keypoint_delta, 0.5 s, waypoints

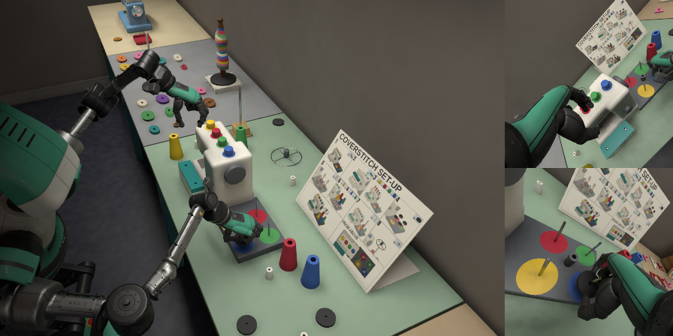R -33 956 822, 1 100 0, 99 -1 16, 29, tips 16 17 108, 16 77 108, 7 45 63, -10 43 56, -22 41 51. L -195 692 1072, -1 100 0, -99 -1 -15, 39, tips 15 -20 125, 24 -73 126, 6 -74 126, -10 -40 66, -21 -39 60. Base. Camera 1008, 0 63 77, 100 0 0

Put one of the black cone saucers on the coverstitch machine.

R500525500515500503485500498t501513497i502487496m500500500r500500500l500500500 L500500500t500500500i500500500m500500500l500500500 B500500500
